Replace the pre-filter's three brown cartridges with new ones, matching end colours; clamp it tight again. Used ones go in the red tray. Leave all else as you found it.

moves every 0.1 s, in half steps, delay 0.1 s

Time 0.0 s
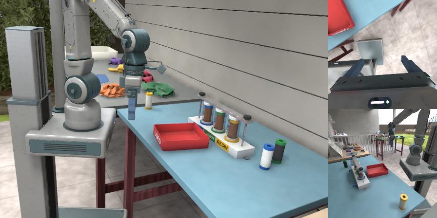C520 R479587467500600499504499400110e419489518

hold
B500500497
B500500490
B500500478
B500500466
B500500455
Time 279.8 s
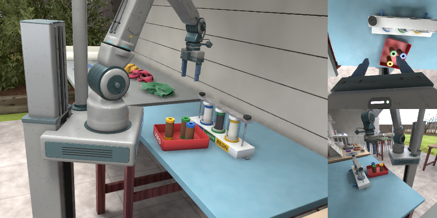C520 R535576562500600500557500418080e486476502

hold
hold
hold
hold
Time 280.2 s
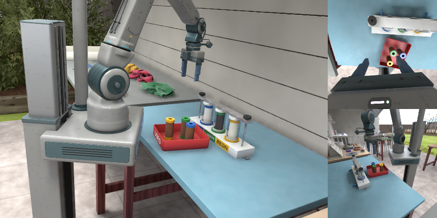C520 R535576562500600500557500418080e486476502

hold
hold
hold
hold
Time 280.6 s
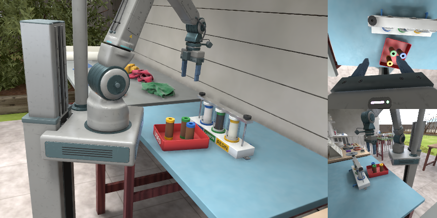C520 R535576562500600500557500418080e486476502

done
